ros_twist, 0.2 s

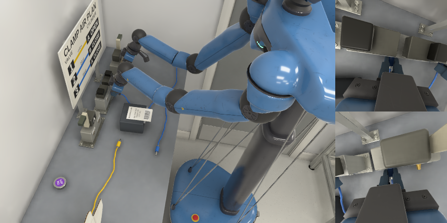R 635 -365 53, 36 9 -93, 0 -100 -10, 14. L 634 -174 53, 34 -19 -92, 1 -98 20, 14. Base. Camera 295 773 1109, 4 -64 -77, -98 -16 8

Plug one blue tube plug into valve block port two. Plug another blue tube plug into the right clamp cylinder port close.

right_twist: {linear: {x: 0.022, y: 0.000, z: -0.002}, angular: {x: 0.03, y: -0.06, z: 0.01}}
right_gripper: {position: 0.000}
left_twist: {linear: {x: 0.022, y: 0.000, z: 0.000}, angular: {x: 0.01, y: -0.07, z: 0.03}}
left_gripper: {position: 0.000}
cmd_vel: {linear: {x: 0.000, y: 0.000}, angular: {z: 0.00}}
